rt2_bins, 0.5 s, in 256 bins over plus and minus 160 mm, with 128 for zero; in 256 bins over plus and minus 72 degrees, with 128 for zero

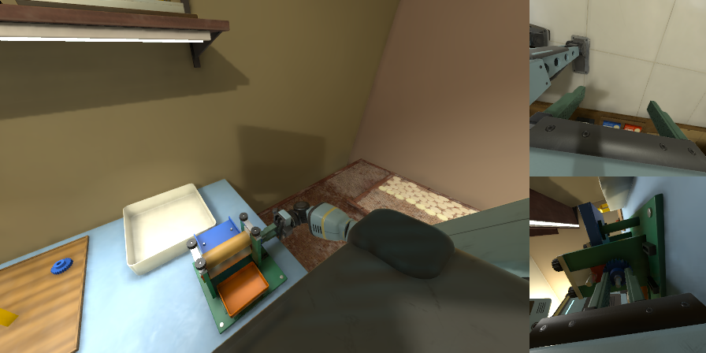R 423 -257 892, -2 100 -1, 0 -1 -100, 26. L 13 323 418, -1 0 -100, 2 100 0, 110. Base. Camera 101 -52 1446, 67 -45 -59, -57 -82 0

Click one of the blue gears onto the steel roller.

0 127 136 128 128 128 128 255 128 128 128 128 128 128 0 128 128 128
